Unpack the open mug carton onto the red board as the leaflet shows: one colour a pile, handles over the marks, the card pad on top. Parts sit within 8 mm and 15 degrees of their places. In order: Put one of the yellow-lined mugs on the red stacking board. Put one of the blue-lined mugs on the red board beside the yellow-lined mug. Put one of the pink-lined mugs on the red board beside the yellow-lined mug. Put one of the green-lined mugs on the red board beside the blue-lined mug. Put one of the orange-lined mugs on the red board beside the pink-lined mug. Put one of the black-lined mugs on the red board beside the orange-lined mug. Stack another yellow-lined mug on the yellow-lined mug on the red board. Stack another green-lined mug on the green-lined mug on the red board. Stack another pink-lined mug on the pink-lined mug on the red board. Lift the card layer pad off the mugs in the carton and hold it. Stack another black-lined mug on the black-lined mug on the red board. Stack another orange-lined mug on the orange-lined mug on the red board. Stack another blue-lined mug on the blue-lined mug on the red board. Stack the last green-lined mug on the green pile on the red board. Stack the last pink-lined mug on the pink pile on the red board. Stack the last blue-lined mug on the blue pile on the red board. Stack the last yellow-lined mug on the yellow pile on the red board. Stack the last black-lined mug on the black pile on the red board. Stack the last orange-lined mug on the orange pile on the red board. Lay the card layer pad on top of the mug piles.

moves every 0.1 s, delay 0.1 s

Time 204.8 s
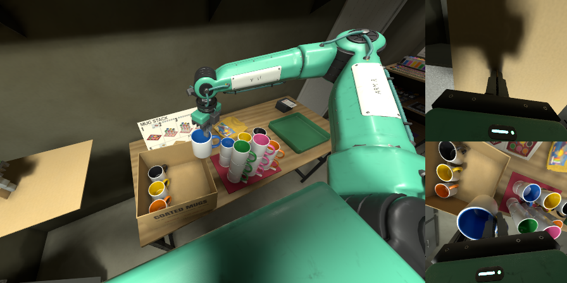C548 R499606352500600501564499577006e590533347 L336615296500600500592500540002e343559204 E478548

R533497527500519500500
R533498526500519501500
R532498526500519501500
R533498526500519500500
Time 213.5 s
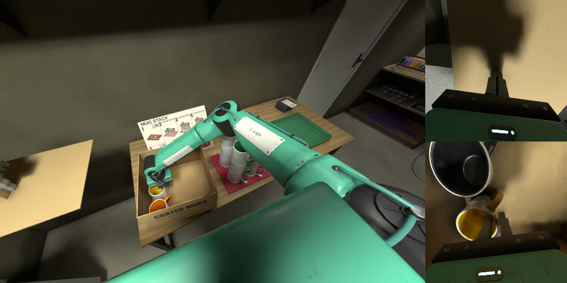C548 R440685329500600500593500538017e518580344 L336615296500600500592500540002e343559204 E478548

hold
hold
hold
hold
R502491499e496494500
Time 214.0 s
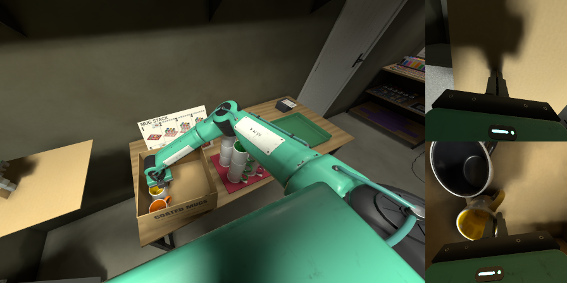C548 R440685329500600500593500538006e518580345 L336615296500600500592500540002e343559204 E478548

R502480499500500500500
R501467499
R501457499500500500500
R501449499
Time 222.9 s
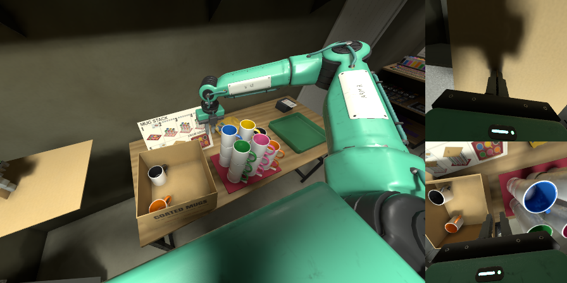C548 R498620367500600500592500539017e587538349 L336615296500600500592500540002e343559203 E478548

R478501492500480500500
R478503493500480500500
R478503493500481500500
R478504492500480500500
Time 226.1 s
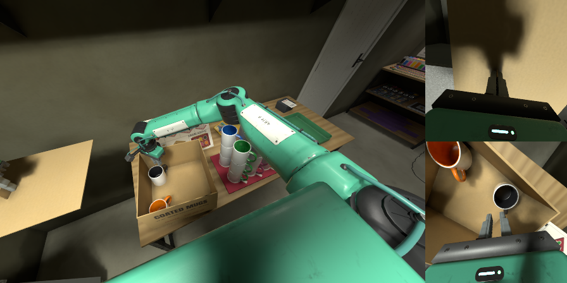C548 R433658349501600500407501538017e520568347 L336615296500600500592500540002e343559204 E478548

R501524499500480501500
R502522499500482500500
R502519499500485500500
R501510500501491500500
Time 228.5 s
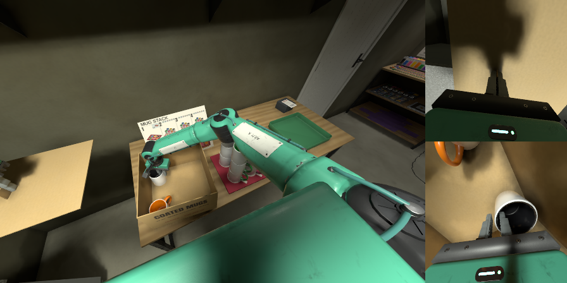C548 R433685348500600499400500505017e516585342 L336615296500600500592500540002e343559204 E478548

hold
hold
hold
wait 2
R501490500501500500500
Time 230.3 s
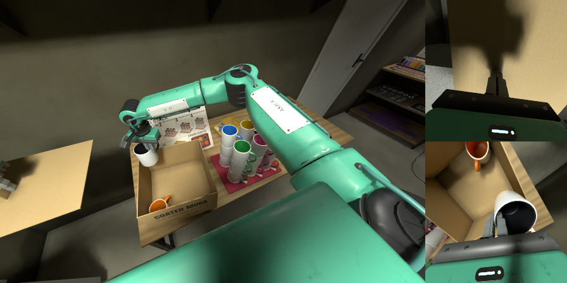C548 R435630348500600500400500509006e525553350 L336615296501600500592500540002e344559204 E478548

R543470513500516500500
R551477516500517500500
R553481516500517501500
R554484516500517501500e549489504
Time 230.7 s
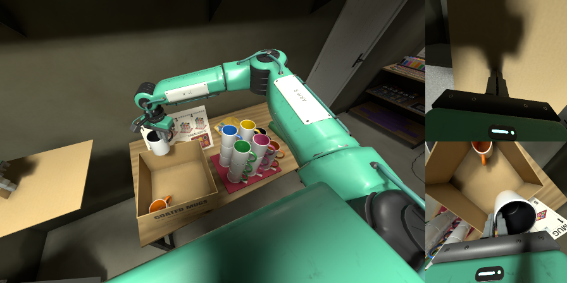C548 R450619353500600501404500529006e541544353 L336615296501600500592500540002e343559203 E478548

R553485516500518500500e549489501
R553485516500518500500e548489498
R553485516500517500500
R554485516500517500500
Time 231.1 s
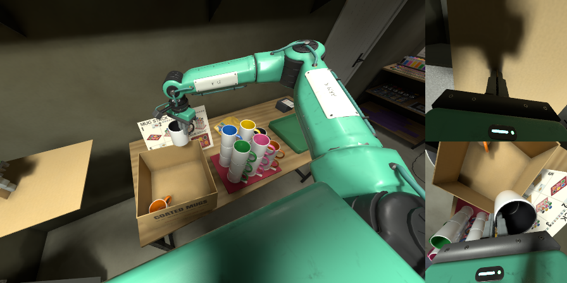C548 R474612361500600500416500555006e563539354 L336615296500600500592500540002e343559203 E478548

R555486517500517500500
R555489517500517500500
R555490517500517500500e545498487
R555491516500517500500e544499485
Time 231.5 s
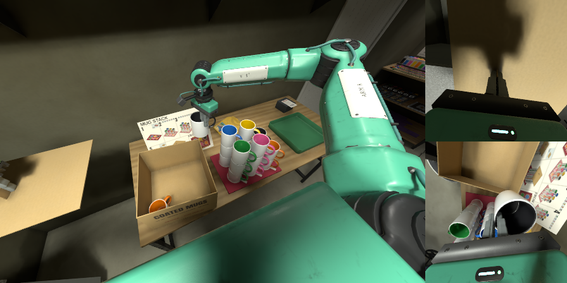C548 R497607368500600500433500574006e584538350 L336615296500600500592500540002e343559203 E478548

R554493516500517500500e542502484
R554495517501517500500e541503482
R555496517501517500500
R555497516500517500500
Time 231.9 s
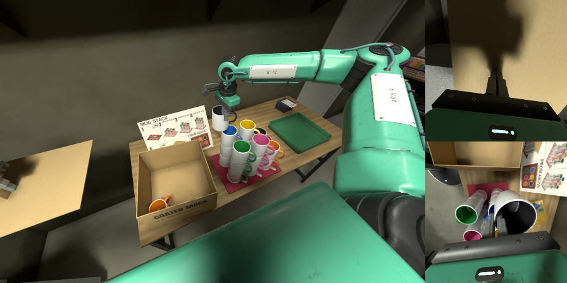C548 R519605375500600500453500588006e603538343 L336615296500600500592500540002e343559203 E478548

R555498516500517500500
R554498516501517500500
R554498516501517500500e527505480
R554498516500517500500
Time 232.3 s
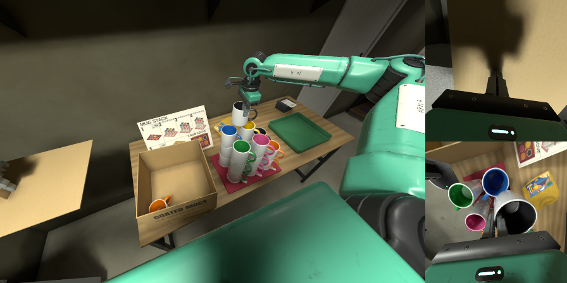C548 R539605382500600500474500597006e619542334 L336615296500600500592500540002e343559203 E478548

R554498516500517500500
R551498515501516500500
R545498514501514500500
R535498510501511500500
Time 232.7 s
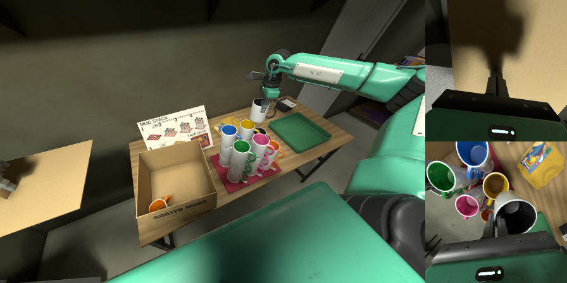C548 R564605390500600500501500600006e629545325 L336615296500600500592500540002e342559203 E478548

R524498506500508500500
R512498503
R503498500501501499500
hold
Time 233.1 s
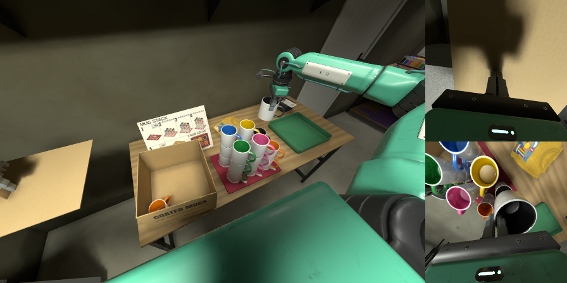C548 R572605393500600499511501599006e633547321 L336615296500600500592500540002e342559204 E478548

hold
hold
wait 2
R499498498
hold
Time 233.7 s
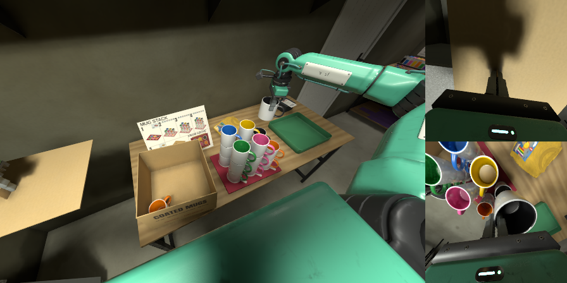C548 R572605392501600500511500599006e633547321 L336615296500600500592500540002e342559204 E478548

hold
hold
R500508499
R500520499501500501500e498500502
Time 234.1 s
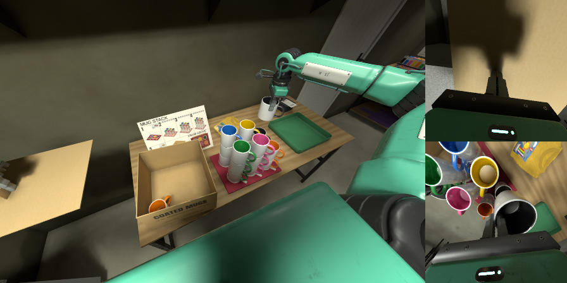C548 R572606392500600500511500599006e633547321 L336615296500600500592500540002e342559204 E478548

R501533499
R501540500
R501542499
R500537499
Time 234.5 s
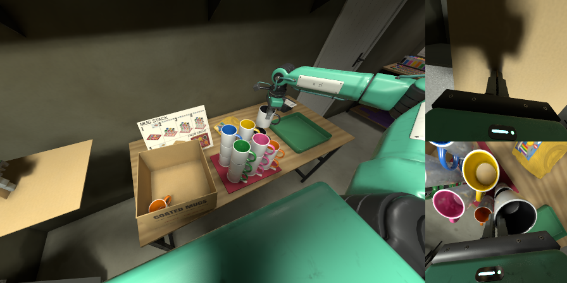C548 R572621392500600500511500599006e632549322 L336614296500600500592500540002e342559204 E478548

R500528499
R500519499
R500511499
R500508498500500500511
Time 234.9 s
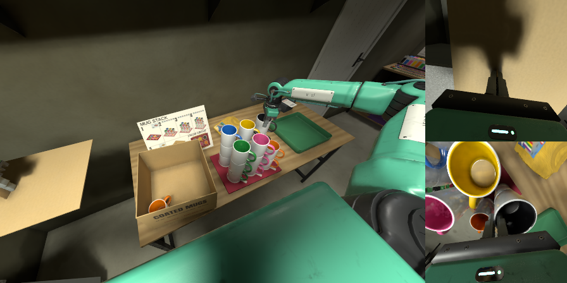C548 R572632392500600500511500599006e631552324 L336614296500600500592500540002e342559203 E478548

R501504498
hold
R501500499
hold
hold
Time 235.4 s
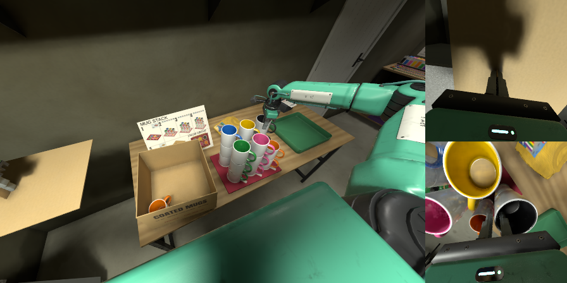C548 R572634392500600500511500599017e631553324 L336615296500600500592500540002e342559204 E478548

hold
R501488499
R500477498
R497470496500501500500
R493469493500503500500e499490500
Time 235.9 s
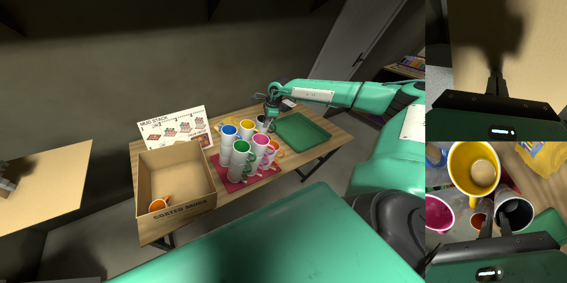C548 R572630392500600500511500599017e632552323 L336615296500600500592500540002e342559204 E478548

R481474485500505500500
R468482477500506500500
R460491471500507500500
R456496469500509500500
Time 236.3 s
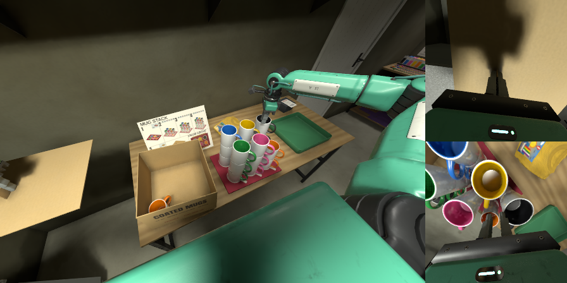C548 R566620388500600500516500599017e631549324 L336615297500600500592500540002e342559204 E478548

R455499468500509500500e483493516
R455499468500508500500e480491518
R455499467500508501500e477491519
R456500467499509501500e474491520
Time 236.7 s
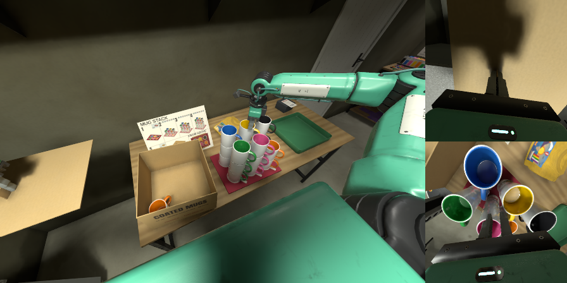C548 R545619374501600501530499596017e625547329 L336615297500600500592500540002e343559204 E478548

R456500467499509500500
R455501467500508500500
R455502467500508501500
R456504468500509501500
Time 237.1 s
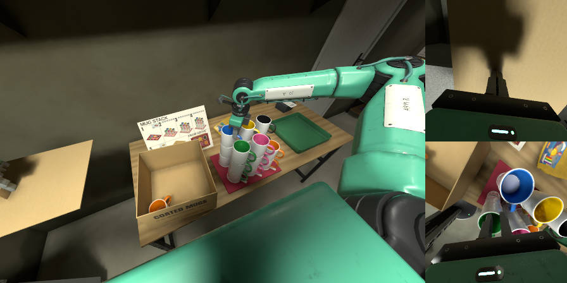C548 R529619362501600500540499592017e614543338 L336615296500600500592500540002e343559204 E478548

R457506468500509501500e457496522
R456508468499508501500e454496521
R457509468499508501500e451498519
R457512468500509501500
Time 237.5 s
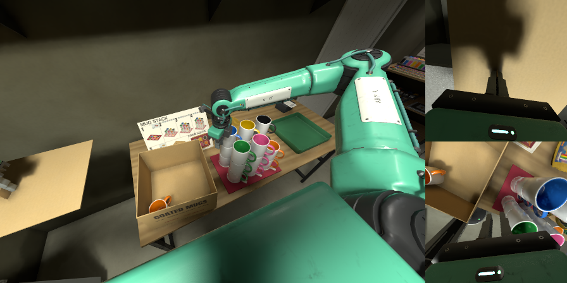C548 R507622347501600500553499585017e596541347 L336615296500600500592500540002e343559204 E478548

R458514469500509501500
R458515469500508501500
R458516469500508500500e443507510
R459516469500509500500
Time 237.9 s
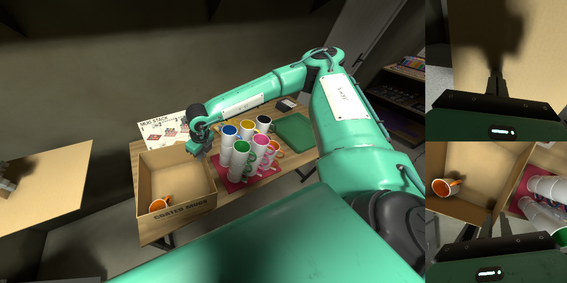C548 R489628334500600500563499578017e575543353 L336615296500600500592500540002e343559204 E478548

R459516469500509501500
R459516470500509501500
R459516469499508501500
R459516469499508501500e446515493
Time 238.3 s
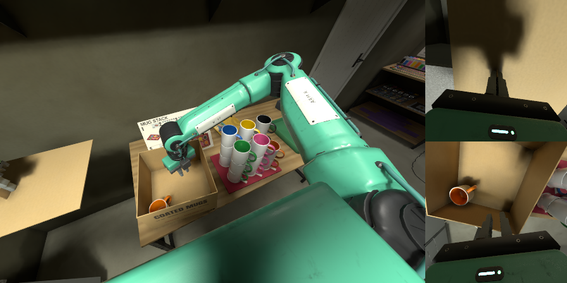C548 R471635321501600501573499569017e551548355 L336615296500600500592500540002e343559204 E478548

R460519470500508501500
R463524472500509501500
R470533478500509501500
R479542485500508500500
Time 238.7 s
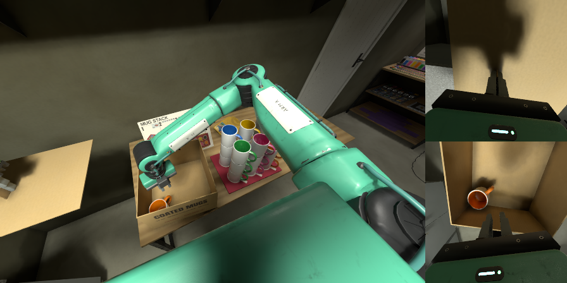C548 R453644309501600500581499559017e529555351 L336615296500600500592500540002e343559204 E478548

R490546492500508501500
R498544497500507501500
R502534499500506501500
R502523499
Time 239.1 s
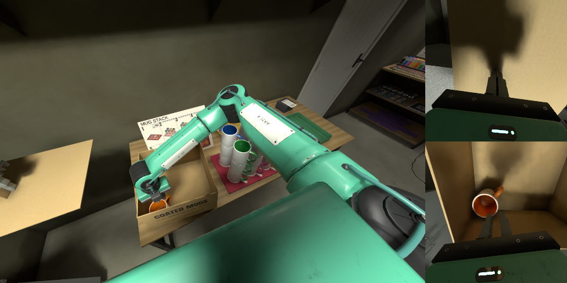C548 R447663305501600500587499549017e520569347 L336615297500600500592500540002e343559204 E478548

R502512500501502500500e496507497
Re498500499
R501499500
hold
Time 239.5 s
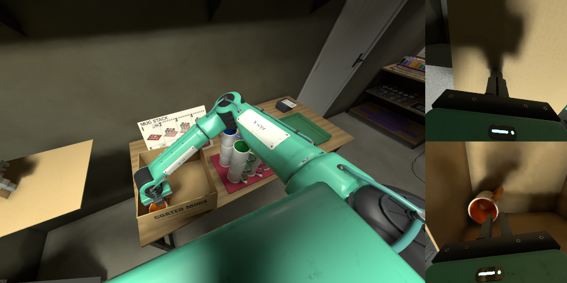C548 R447669305501600500589499546017e519573346 L336615297500600500592500540002e343559204 E478548

hold
hold
R502499500
hold
R502499500
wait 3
R501507501499495501500
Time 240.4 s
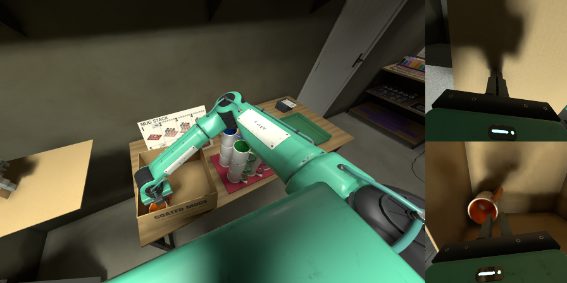C548 R448669305501600500589499546017e519573347 L336615297500600500592500540002e343559204 E478548

R500514503499491501500
R501521503500492501500
R500523502500495500500
R501522501
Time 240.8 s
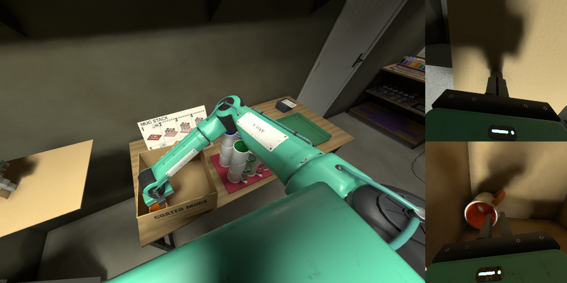C548 R447676306500600500584500554017e519576346 L336615297500600500592500540002e343559204 E478548

R501518500
R501514499
R501511499
hold
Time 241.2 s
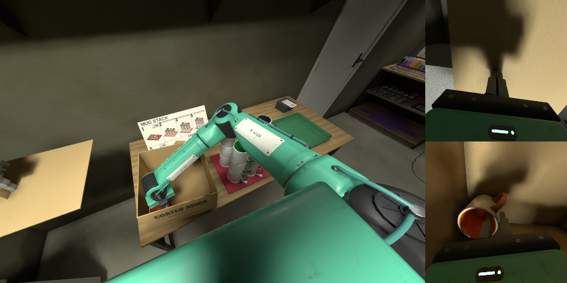C548 R447684307500600499583500555017e518582344 L336615297500600500592500540002e343559204 E478548

R501501499
hold
R501499499500500501483
hold
hold
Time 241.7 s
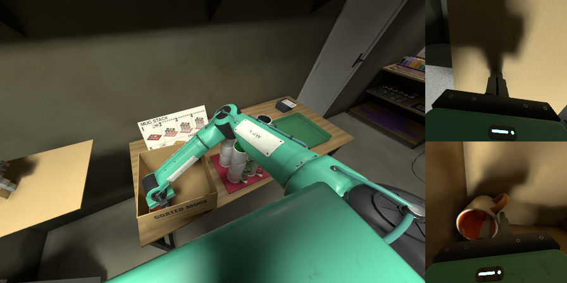C548 R447685306500600499583500555011e518583344 L336615297500600500592500540002e343559204 E478548

hold
hold
hold
R502490499
R502479500500500500500e498485503
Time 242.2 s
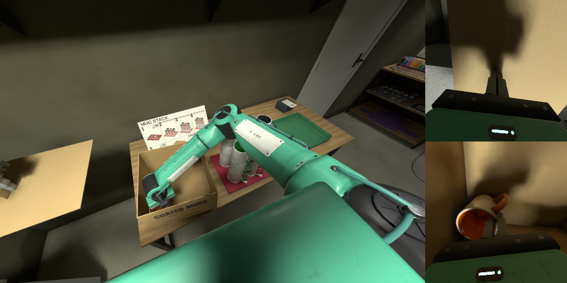C548 R447685306500600500583500555007e518583344 L336615297500600500592500540002e343559204 E478548

R501465500
R501455499
R501448499
R502444500500500500500
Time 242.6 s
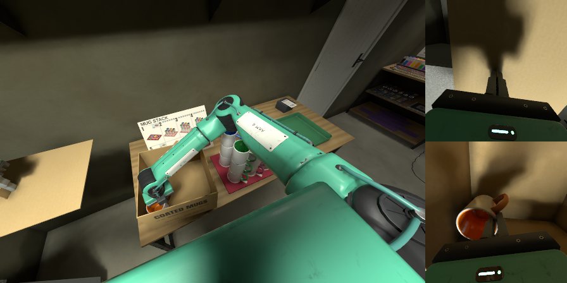C548 R447675306500600500583500555007e519574346 L336615296500600500592500540002e343559204 E478548

R501443500
R501443499e505465504
R501443499e507465503
R502445500e508467502
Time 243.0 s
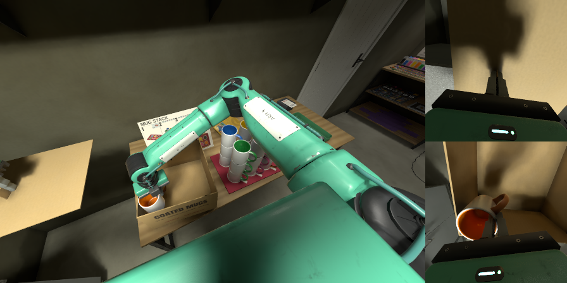C548 R447649306500600500583500555007e522560349 L336615296500600500592500540002e343559204 E478548

R507451502500503500500
R513458507500508500500
R525465514500512501500
R537471521500515501500
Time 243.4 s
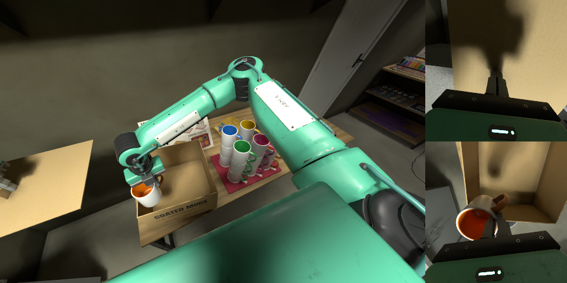C548 R450629308501600500586499551007e528547350 L336615297501600500592500540002e344559204 E478548

R545477526500516500500
R547482527500516500500
R548485527500516500500e556490503
R548486527500516500500e558491500
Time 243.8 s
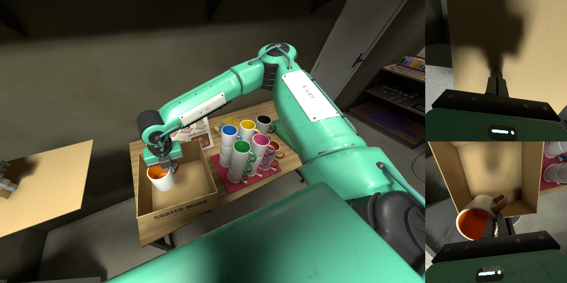C548 R466619318500600500595500530007e549540354 L336615296500600500592500540002e343559204 E478548

R548486526500516500500e559494497
R549486526500516500500e557495493
R550486525500516500500e557495489
R550486525500517500500
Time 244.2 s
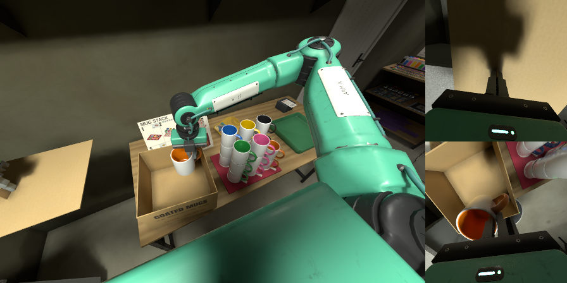C548 R486613329500600500600500507007e574537352 L336615296500600500592500540002e343559204 E478548

R551487524500517500500
R551488523500516500500
R551490522500516500500
R552491522500516500500e549506475
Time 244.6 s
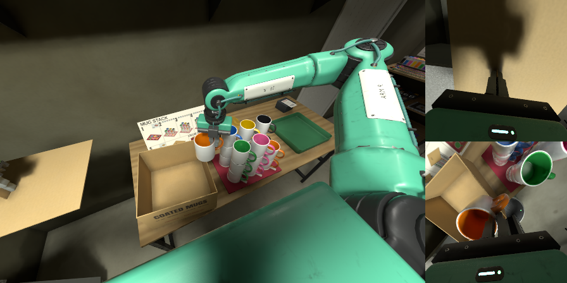C548 R507608339500600500599500483007e598537345 L336615296500600500592500540002e343559203 E478548

R553492521500516500500e547506472
R553494520501516500500e546509470
R554496519501516500500e544513468
R554497519500517500500e539515468
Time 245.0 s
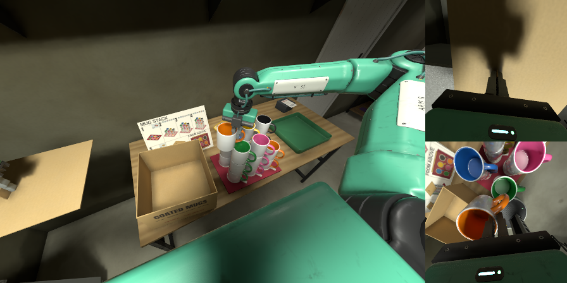C548 R528605348500600500592500460007e619540333 L336615296500600500592500540002e343559204 E478548

R555498518500517500500e536517467
R554498517501516500500e532517467
R554498516501516500500e529517467
R555499515500516500500e525517468
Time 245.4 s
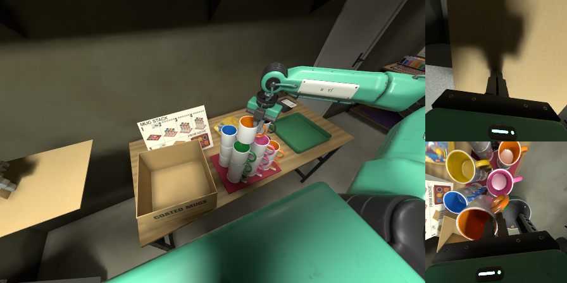C548 R550605356500600500579500439007e636547318 L336615296500600500592500540002e342559204 E478548

R555499515500516500500
R555499515501516500500
R551498513501515499500
R546498511500514499500
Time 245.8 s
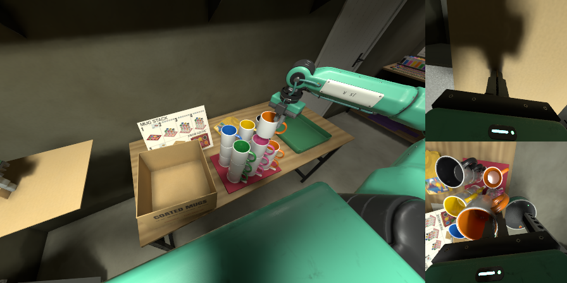C548 R573605363500600500563500422007e646555304 L336615297500600500592500540002e342559204 E478548

R535498509500511500500
R525499506501507500500
R513498502501503500500
hold
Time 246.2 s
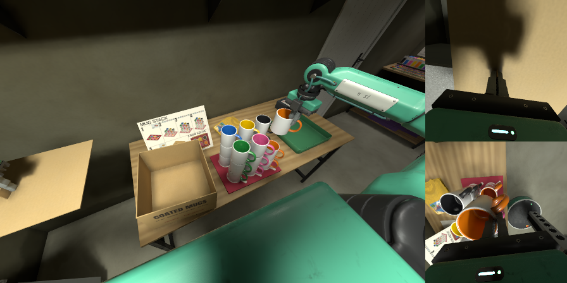C548 R588605367500600500550500413007e649559297 L335615297500600500592500540002e342559204 E478548

R500498499
hold
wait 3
R499498498
hold
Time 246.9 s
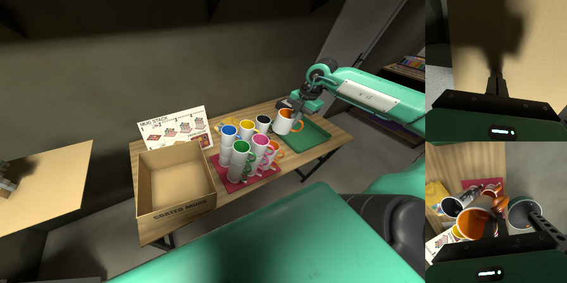C548 R589605367500600500549500413007e650559296 L336615297500600500592500540002e342559204 E478548

hold
hold
R500508498
R500521498
